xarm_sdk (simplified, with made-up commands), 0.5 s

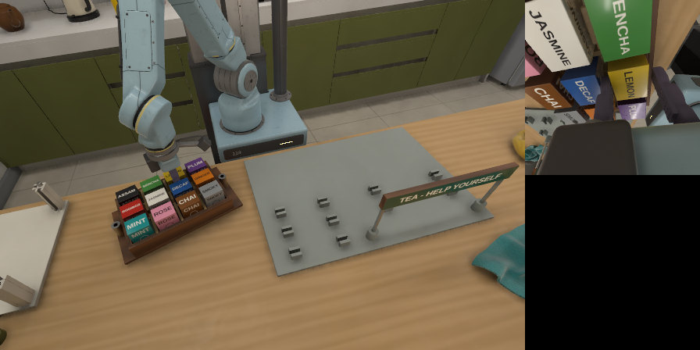R 401 -221 76, 0 1 -100, -95 -30 0, 44. Base. Camera 899 -95 555, -68 13 -72, 24 97 -6
arm.set_servo_cartesian([400.8, -220.9, 75.5, 179.9, 0.6, -72.7])
arm.set_gripper_position(518)
base.move(0.0, 0.0, 0.0)

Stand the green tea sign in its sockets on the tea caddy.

arm.set_servo_cartesian([403.4, -218.4, 109.6, 179.9, 0.6, -72.7])
